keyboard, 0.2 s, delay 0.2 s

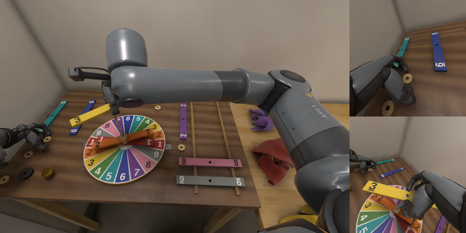R -189 318 340, -21 97 -15, -43 5 90, 12, tips 17 26 108, 26 65 109, 6 45 63, -14 43 56. L -516 526 361, 28 95 12, 50 -4 -87, 24, tips 18 -18 108, 26 -74 109, 6 -44 75, -13 -40 67. Base. Camera 524, 0 72 69, 100 0 0

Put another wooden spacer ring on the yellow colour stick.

R> f2 x12 L> x1
